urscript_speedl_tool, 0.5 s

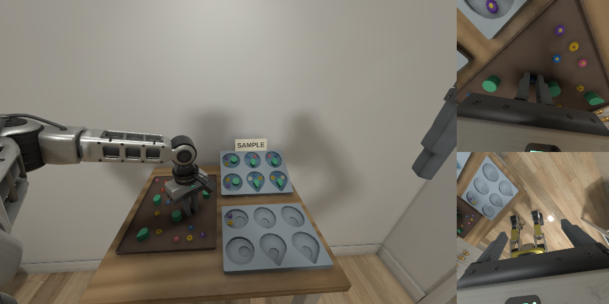R 258 97 120, 0 100 0, 90 0 -44, 110. L -114 412 373, 0 100 0, -74 0 -67, 14. Base. Camera 431, 0 49 87, 100 0 0

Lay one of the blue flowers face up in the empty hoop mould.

speedl(in_tool([0.000, 0.000, 0.000, 0.00, 0.00, 0.00]), a=5) # right
rq_move(0) # right
speedl(in_tool([0.010, -0.010, -0.040, 0.00, 0.00, -0.01]), a=5) # left
rq_move(225) # left
set_base([0.000, 0.000, 0.000])
